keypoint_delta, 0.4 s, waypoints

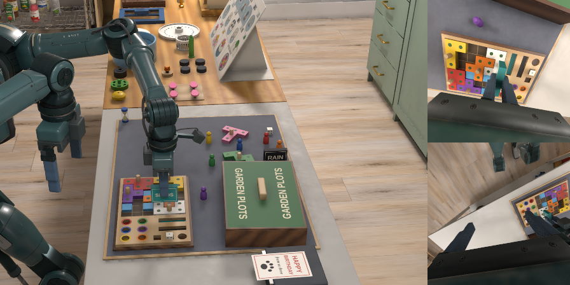R -289 710 1052, 0 100 0, 16 0 99, 110. L -115 901 1249, -1 100 0, 6 0 -100, 13. Base. Camera 993, 0 53 85, 100 0 0

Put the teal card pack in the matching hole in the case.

R500500500 L518528469500500503500500493 B500500500
